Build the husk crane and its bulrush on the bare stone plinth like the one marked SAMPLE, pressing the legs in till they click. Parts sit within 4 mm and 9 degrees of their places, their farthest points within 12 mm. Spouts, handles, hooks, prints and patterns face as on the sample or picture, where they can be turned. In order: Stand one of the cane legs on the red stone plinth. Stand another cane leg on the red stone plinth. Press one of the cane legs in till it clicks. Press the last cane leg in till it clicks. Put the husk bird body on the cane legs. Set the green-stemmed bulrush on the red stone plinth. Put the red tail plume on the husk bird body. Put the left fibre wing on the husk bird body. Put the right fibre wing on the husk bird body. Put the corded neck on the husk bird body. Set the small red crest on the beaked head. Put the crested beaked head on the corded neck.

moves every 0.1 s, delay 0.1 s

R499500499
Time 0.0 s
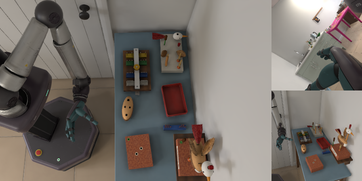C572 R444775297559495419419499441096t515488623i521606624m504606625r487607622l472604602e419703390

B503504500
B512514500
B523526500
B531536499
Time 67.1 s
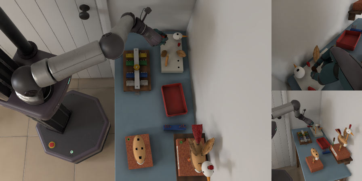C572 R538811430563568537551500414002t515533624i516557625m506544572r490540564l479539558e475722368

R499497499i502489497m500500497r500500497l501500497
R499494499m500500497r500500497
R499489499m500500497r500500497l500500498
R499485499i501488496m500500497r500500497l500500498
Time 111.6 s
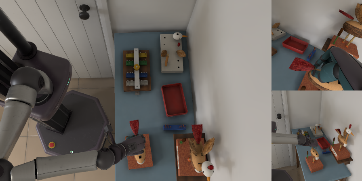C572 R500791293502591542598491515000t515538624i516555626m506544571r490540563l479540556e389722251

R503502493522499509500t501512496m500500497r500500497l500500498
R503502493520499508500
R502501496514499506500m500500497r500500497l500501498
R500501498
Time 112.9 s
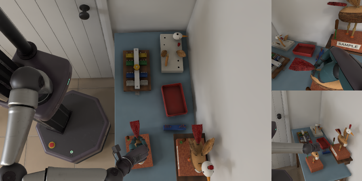C572 R501791291491574566599499515000t515538624i516555626m506545563r490542556l478542551e393734250

R499500501t506540476i509461474r500500501
Rt506540476i508461474m500500499r500501499l501500500
R499501501m500501499
R499503501t506539477i509460474l500501499
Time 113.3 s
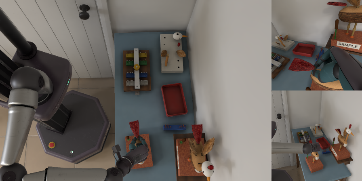C572 R501791291491574566599499515000t515540624i516555626m506544564r490543557l478541552e393734250

R498506501
R498508502
R498509502
R498507501
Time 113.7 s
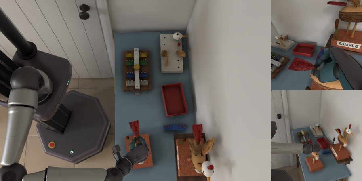C572 R501792291491574567599499515000t515540624i516555626m506545563r490543556l478542551e393735250

hold
hold
hold
R498504502500501501500
R498506501500503501500
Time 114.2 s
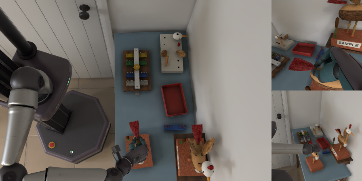C572 R500793291491574567599499515000t515540624i516555626m506545563r490543556l478542551e392736250

R498508501
R498508501499504500500
hold
hold
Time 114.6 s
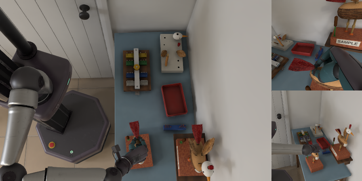C572 R500794291493574567599499511000t515540624i516555626m506545563r490543556l478542551e391736250

hold
hold
R499501501t505530485i507468482
R499500501t501511497i502488496
R499499501t500499500i500501500
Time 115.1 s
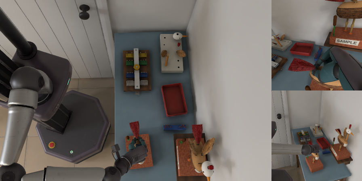C572 R501795291494574567599499510000t515539624i516555626m506545563r490543556l478542551e391735250

R499498501t500497500i500503500
R499489497t500496499i499505499
R500479492t500491500i499508499m500498503r500498503l501498503
R500467486i498508499m500499503r500499503l500499503
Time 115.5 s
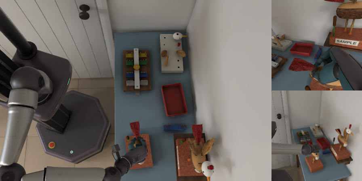C572 R500792290494575566599499510004t515534624i516561625m506545564r490543557l478541551e391734250

R500462484t500495501i499504500m500499507r500498506l501498506e497484501
R500470488m500500504l500500504
Rl500500502
Rm500500502r500500502l500500502
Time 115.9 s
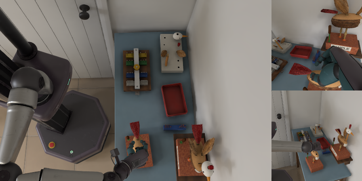C572 R501783285494575566599499510011t515529625i515565625m506544569r490541562l478540557e390730250

Ri500499500r500500502
R499499501m500500502r500500502
Rm500500502r500500502l501500501
Rt505502500i500504501m500500502
Rt528514496i499520501m499501516r500497506l500500501
Rt546532484i502551492m497528548r498507533l500499513
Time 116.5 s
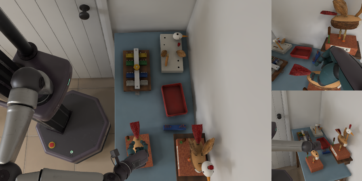C572 R501782285494574566599499510010t518530625i515568626m506543573r490541566l479540559e390729251

Rt545549468i505563479m496581546r494548554l493519540
Rt520556458i510550476m497601516r491594533l483562539
Rt497546462i509526483m501577486r491590502l481577515
Rt486526479i507510492m502533482r499555481l487562487
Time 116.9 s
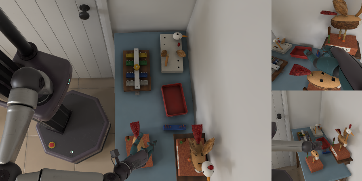C572 R501782285494574566599499510031t570586587i522634606m502631619r482607620l467577605e390729251

Rt490508495i502499501m502507494l496527484
Rt497494506i495477517m500479513r503496503l499507494
Rt496479512i491445526m499431515r503454517l501484510
Rt486466512i492423519m501404481r506412497l510441512
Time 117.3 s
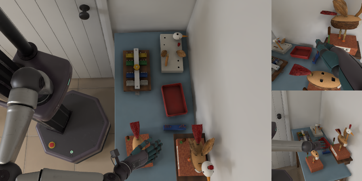C572 R501782285494574566599499510017t557598579i522626613m504634617r483634607l459620589e390729251

Rt473457503i497434505m502424454r507415460l517423483
Rt472462495i500462497m503466455r505450451l514441460
Rt480475495i501487497r502487469l510478462
Rt490489496i500497499m500499493
